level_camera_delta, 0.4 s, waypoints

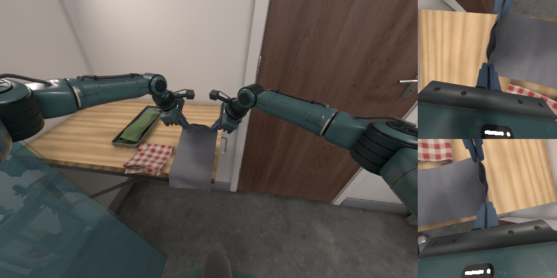R 23 355 527, -47 79 40, 13 -38 92, 3. L -94 354 545, 33 89 32, -14 38 -91, 3. Base. Head 2 38. Camera 1260, 0 61 79, 100 0 0

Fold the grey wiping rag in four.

R502507513501501500501 L502508514501500500501 B500500500 E500500
